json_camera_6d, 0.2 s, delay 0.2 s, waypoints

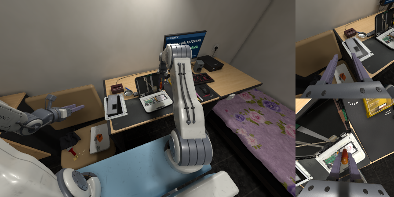R 116 -123 862, 1 65 76, 96 21 -19, 19. L -419 47 590, 7 -18 98, 100 7 -6, 45. Camera 726, 0 -66 -75
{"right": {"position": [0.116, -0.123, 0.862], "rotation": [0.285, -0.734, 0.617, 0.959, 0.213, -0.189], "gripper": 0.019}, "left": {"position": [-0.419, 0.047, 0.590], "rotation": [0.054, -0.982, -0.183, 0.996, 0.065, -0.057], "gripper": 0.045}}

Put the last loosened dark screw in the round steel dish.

{"right": {"position": [0.015, -0.091, 0.822], "rotation": [0.271, -0.780, 0.564, 0.962, 0.205, -0.178], "gripper": 0.000}, "left": {"position": [-0.419, 0.047, 0.590], "rotation": [0.057, -0.981, -0.184, 0.996, 0.069, -0.059], "gripper": 0.045}}
